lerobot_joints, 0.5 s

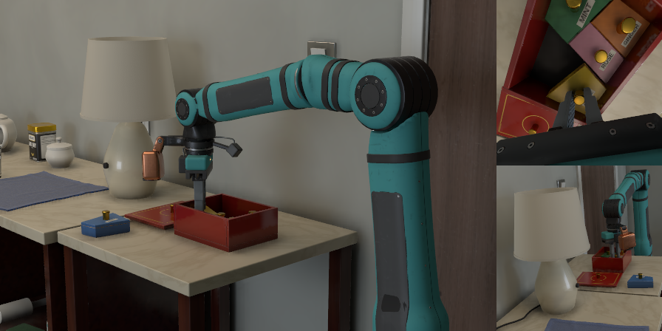R joints -13 1 102 0 77 -45, 649 136 68, 0 0 -100, -84 54 0, 17. Camera -1001 884 540, 87 -46 -21, -47 -88 0
{"j1.pos": -13.0, "j2.pos": 1.2, "j3.pos": 101.9, "j4.pos": -0.1, "j5.pos": 77.0, "j6.pos": -44.6, "grip.pos": 15}

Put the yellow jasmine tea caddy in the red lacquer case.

{"j1.pos": -13.1, "j2.pos": 1.3, "j3.pos": 102.9, "j4.pos": -0.1, "j5.pos": 75.8, "j6.pos": -45.0, "grip.pos": 26}
